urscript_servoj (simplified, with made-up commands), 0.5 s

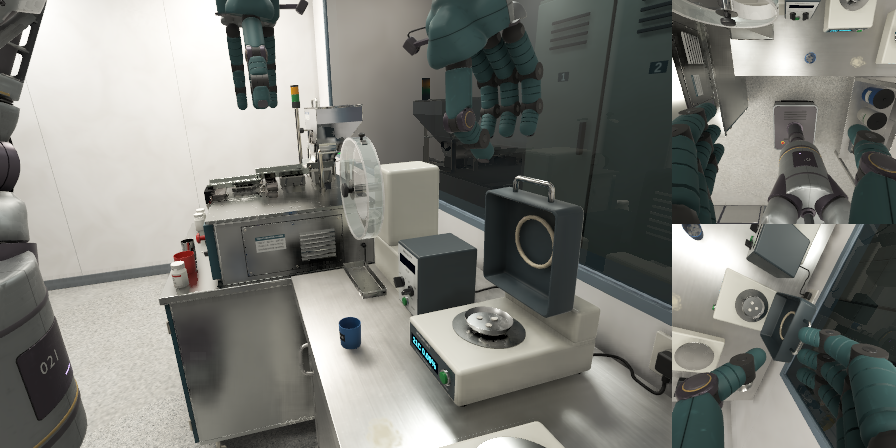R joints -11 52 -13 38 -5 69 -25, 1011 -170 479, 40 10 -91, 81 43 40, 49, tips 0 -44 232, 37 34 234, 0 34 234, -37 34 234. L joints -23 19 -4 82 -18 86 111, 639 135 566, 0 0 -100, 0 -100 0, 202, tips 0 120 232, 37 -117 234, 0 -117 234, -37 -117 234. Torso joints 228. Camera 601 -747 543, 20 93 -30, 97 -23 -6
right: servoj([-0.2001, 0.9064, -0.2295, 0.6547, -0.0791, 1.1958, -0.4291])
right: rq_move(192)
right: set_thumb([0.000, -0.044, 0.232])
right: set_index([0.037, 0.034, 0.234])
right: set_middle([0.000, 0.034, 0.234])
right: set_ring([-0.037, 0.034, 0.234])
left: servoj([-0.3978, 0.3286, -0.0784, 1.4303, -0.3098, 1.4974, 1.9326])
left: rq_move(0)
left: set_thumb([0.000, 0.120, 0.232])
left: set_index([0.037, -0.117, 0.234])
left: set_middle([0.000, -0.117, 0.234])
left: set_ring([-0.037, -0.117, 0.234])
set_torso([0.228])

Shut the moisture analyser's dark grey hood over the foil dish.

right: servoj([-0.2513, 0.9507, -0.3201, 0.7273, -0.0773, 0.9523, -0.0614])
right: rq_move(201)
right: set_thumb([0.000, -0.038, 0.232])
right: set_index([0.037, 0.034, 0.235])
right: set_middle([0.000, 0.034, 0.235])
right: set_ring([-0.037, 0.034, 0.235])
left: servoj([-0.3974, 0.3296, -0.0784, 1.4285, -0.3084, 1.4999, 1.9318])
